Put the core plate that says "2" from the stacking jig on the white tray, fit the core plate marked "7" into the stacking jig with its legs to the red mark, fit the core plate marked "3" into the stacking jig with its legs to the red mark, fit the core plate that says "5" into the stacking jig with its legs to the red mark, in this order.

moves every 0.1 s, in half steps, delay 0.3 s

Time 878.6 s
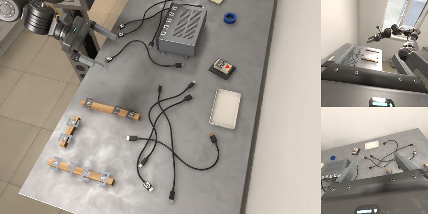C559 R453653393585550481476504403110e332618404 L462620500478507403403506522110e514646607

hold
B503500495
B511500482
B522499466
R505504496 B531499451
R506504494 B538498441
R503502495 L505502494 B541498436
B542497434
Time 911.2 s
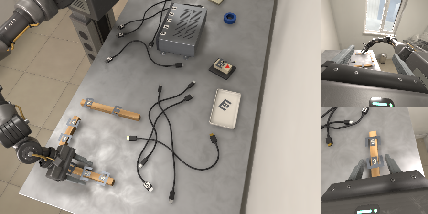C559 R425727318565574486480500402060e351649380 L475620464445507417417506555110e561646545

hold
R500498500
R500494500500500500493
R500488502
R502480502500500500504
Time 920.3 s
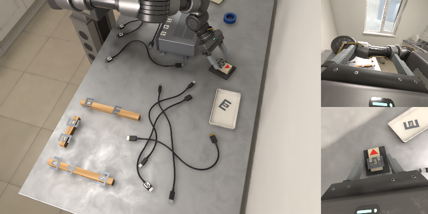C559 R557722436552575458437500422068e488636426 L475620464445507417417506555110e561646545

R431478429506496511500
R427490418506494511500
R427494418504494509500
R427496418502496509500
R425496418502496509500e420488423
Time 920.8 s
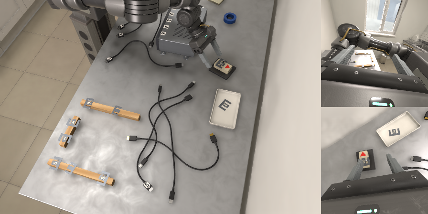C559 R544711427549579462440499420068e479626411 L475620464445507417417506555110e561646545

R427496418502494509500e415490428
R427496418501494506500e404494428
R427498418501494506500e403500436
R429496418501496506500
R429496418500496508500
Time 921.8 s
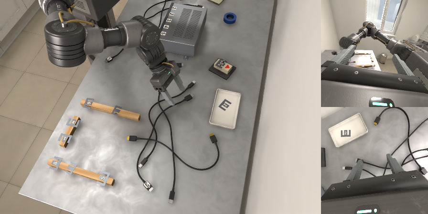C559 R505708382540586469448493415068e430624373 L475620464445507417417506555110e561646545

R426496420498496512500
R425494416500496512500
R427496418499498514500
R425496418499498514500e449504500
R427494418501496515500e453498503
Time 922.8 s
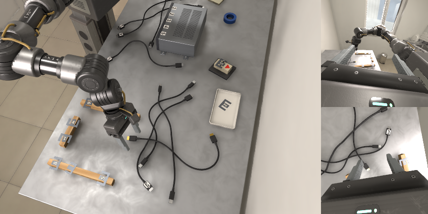C559 R465706338522593472458483411068e392627368 L475620464445507417417506555110e561646545

R436510440528496522500
R445522450528498522500e612502502
R464536466521498516500e601518504
R480544478511498508500
R489542492505500505500
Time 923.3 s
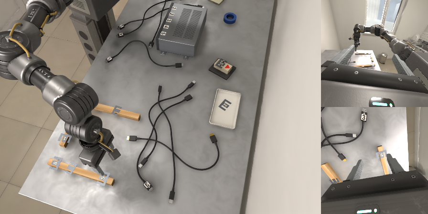C559 R445706319505599490464492407068e400626368 L475620464445507417417506555110e561645545

R495528497
R498514500
R502506500
hold
hold
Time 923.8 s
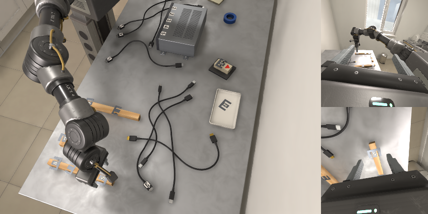C559 R439716313497600502465500406068e416633368 L475620464445507417417506555110e561645545

hold
R498500502
hold
hold
hold
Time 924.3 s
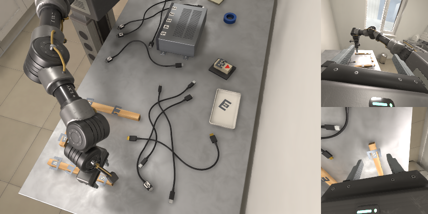C559 R439717313497600501465500406068e416633368 L475620464445507417417506555110e561646545

R500510500500498500500
R500522502
R497534504e496526497
R498540502
R496536501500498500500
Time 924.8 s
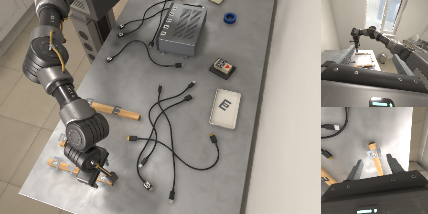C559 R439718314497600501466500406068e416633368 L475620464445507417417506555110e561646545

R498528502500498500492
R500518502
R500512502
R500506500
R500504500
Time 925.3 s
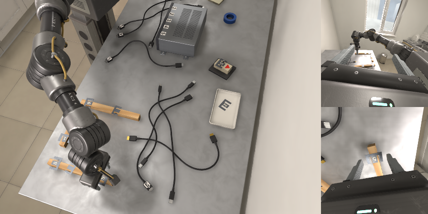C559 R439727314496600501467500406068e415639368 L475620464445507417417506555110e561646545

hold
hold
hold
R500498500500500500482
hold
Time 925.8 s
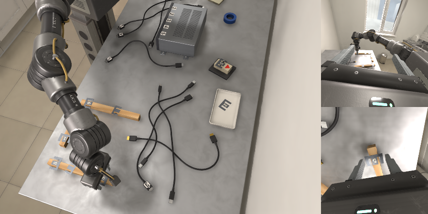C559 R439729314496600501467500406060e415641368 L475620464445507417417506555110e561646545

hold
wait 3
R502496500500500500492
R502492500
R500484500
R498476502
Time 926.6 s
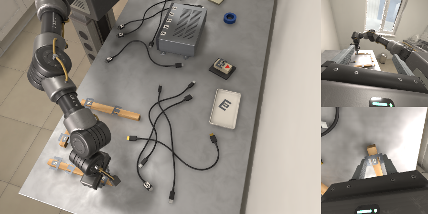C559 R439729314496600501467500406048e415641368 L475620464445507417417506555110e561646545

R498472502
R500472502
R500478502
hold
R500498500
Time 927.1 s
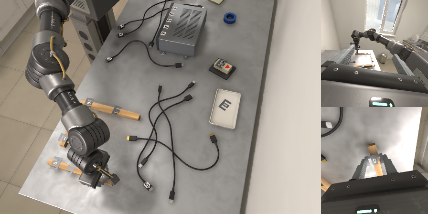C559 R439724314497600501467500406047e415638368 L475620464445507417417506555110e561646545

hold
hold
R507484507496506497500
R517468516491514494500
R529464530484526489500
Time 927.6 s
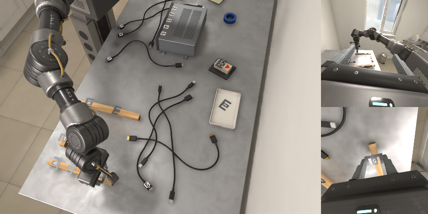C559 R439721314496600501467500406047e415636368 L475620464445507417417506555110e561646545

R540470543479538484500
R553474551478546477500
R562480559480552476500
R566488568487556475500
R570492577495558473500
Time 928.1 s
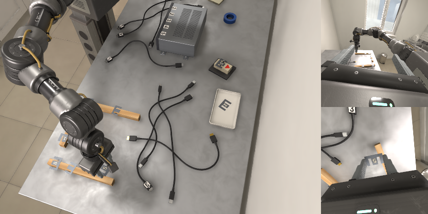C559 R444715320503599490450493414047e399632367 L475620464445507417417506555110e561646545

R571494582504558470500
R572494580508556471500
R571496582510556469500
R571498582512556470500
R573500582516556469500e543496500
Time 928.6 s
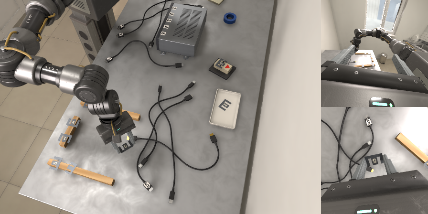C559 R462711338517595475413502451047e392633367 L475620464445507417417506555110e561646545

R571500582518556471500e553498500
R571498582518556473500e563498502
R571498584520556473500e574496507
R571498584521556476500
R571498584522558480500
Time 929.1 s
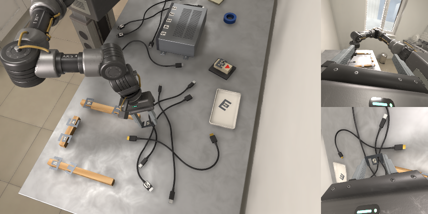C559 R481711360530592474405531502047e403634367 L475620464445507417417506555110e561646545

R571500586524558482500e603482527
R569498583524556484500e601472535
R567496583526556485500e596476540
R567498585529558487500e596478548
R567500583531556490500e590482551
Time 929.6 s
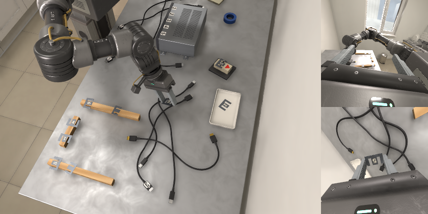C559 R501711382535590474428543554047e427632371 L475620464445507417417506555110e561645545

R567498583531556490500e580494549
R567498583532556492500e572504547
R565498582532556494500
R565498582529556496500
R565498584527558499500e573490572
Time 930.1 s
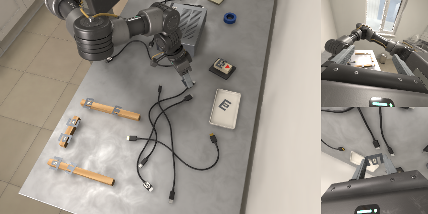C559 R519710405532593480472529591047e452627383 L475620464445507417417506555110e561646545

R561498582523558507500e575486584
R560498579522558513500e575490595
R554506576520556520500e576500609
R548516567516550524500e572518617
R535536550512538521500e558540599
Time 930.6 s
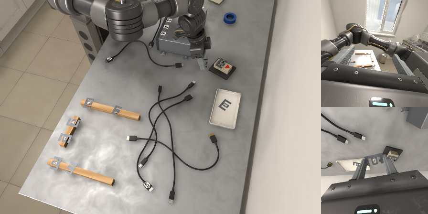C559 R536710427525596489524504597047e472627401 L475620464445507417417506555110e561646545

R522550531507526514500e536544566
R512546513
R504530503502504500500
R500516498
R500508498
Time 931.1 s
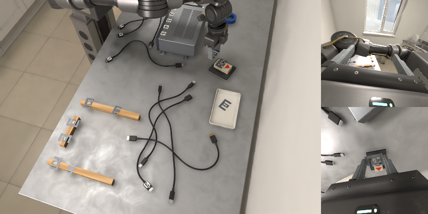C559 R547717443503600497561500579047e488633427 L475620464445507417417506555110e561646545

hold
hold
hold
hold
hold
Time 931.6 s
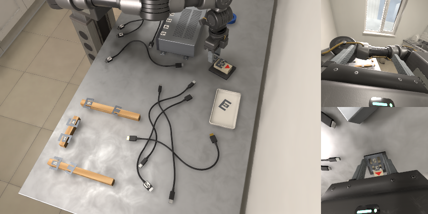C559 R548722443503600498562500578047e489637429 L475620464445507417417506555110e561646545

R505502497
R510506492
R517510487500500502500
R520510484
R517508487
R515506489
R512502490
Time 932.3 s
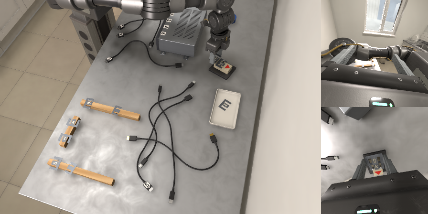C559 R550723441502600498562500578047e490638432 L475620464445507417417506555110e561646545

R510500492
R510498492
R510498492
R507500493
R507500495
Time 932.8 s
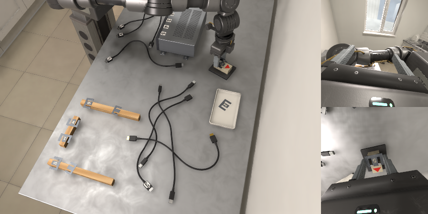C559 R554724438502600498562500578047e492641438 L475620464445507417417506555110e561646545

hold
R500502500
R500502500
R500502500
hold
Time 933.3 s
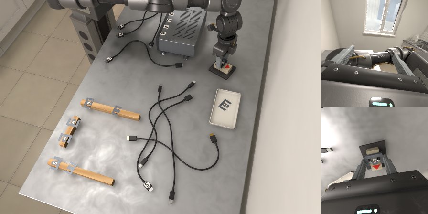C559 R556724437502600498562500578047e493643443 L475620464445507417417506555110e561646545

hold
hold
R498498502500500500521
hold
R500498500
hold
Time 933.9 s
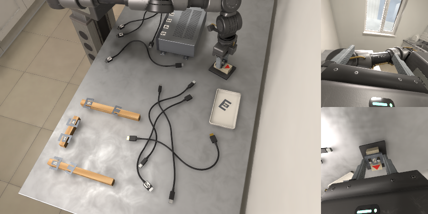C559 R556725437502600498562500578047e493643443 L475620464445507417417506555110e561646545

hold
hold
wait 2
R496484499
R494468499
R489448494500496500500
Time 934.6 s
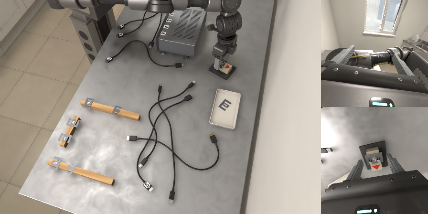C559 R556724437502600498562500578068e493643443 L475620464445507417417506555110e561646545

R480436488500492500500
R470428478500486500500e471428433
R462430468500478500500e463418431
R455442458500472500500
R456456456502470500500
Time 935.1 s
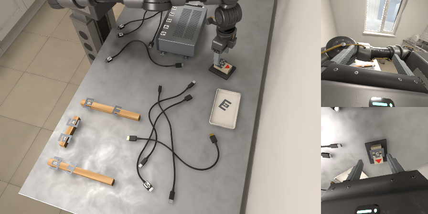C559 R553713435503600498559500581068e491634436 L475620464445507417417506555110e561646545

R464472464502474502500e466464454
R473484470500480502500e475468473
R482492480500486502500e483478482
R488494487500490500500
R493498493
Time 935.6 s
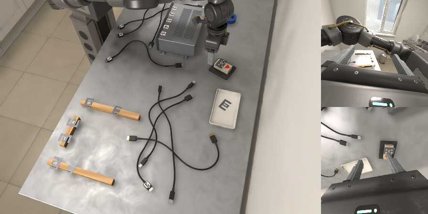C559 R542700425503600498538500592068e481618418 L475620464445507417417506555110e561646545

R497500495500498500500
hold
hold
hold
hold
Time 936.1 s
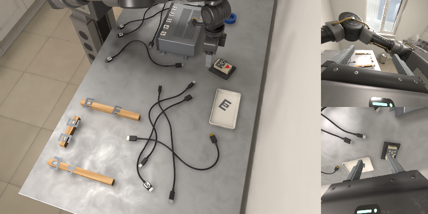C559 R540700422503600498532500595068e478615415 L475620464445507417417506555110e561646545

hold
hold
hold
hold
hold
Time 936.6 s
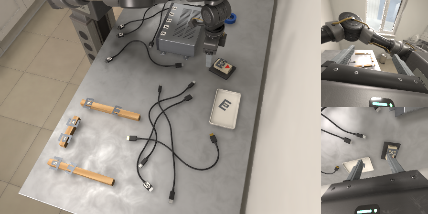C559 R540699422503600498532501595068e478615415 L475620464445507417417506555110e561646545

hold
hold
hold
hold
hold
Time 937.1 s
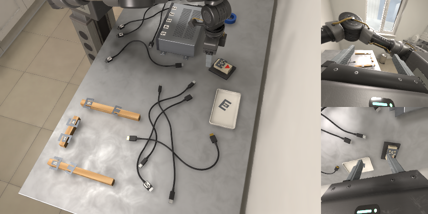C559 R540699422503600498532501595068e478615415 L475620464445507417417506555110e561646545

done
